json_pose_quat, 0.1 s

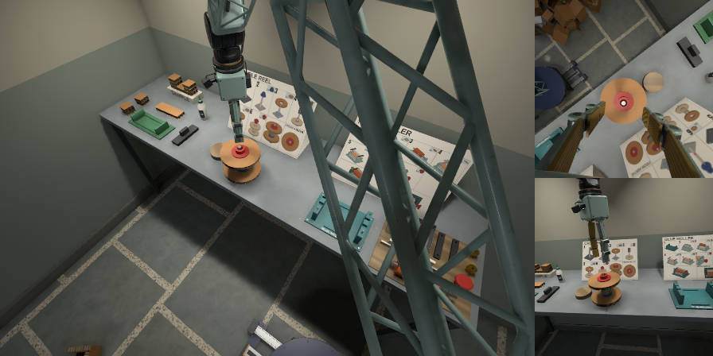R 551 720 261, 1 1 -100, 71 71 1, 90. Base. Camera 42 251 864, 50 33 -80, 55 -84 0
{"arm": {"position": [0.551, 0.720, 0.261], "rotation": [0.002, 0.384, 0.923, 0.005], "gripper": 0.090}, "base": [0.000, 0.000, 0.000]}

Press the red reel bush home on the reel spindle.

{"arm": {"position": [0.551, 0.720, 0.278], "rotation": [0.001, 0.384, 0.923, 0.000]}}
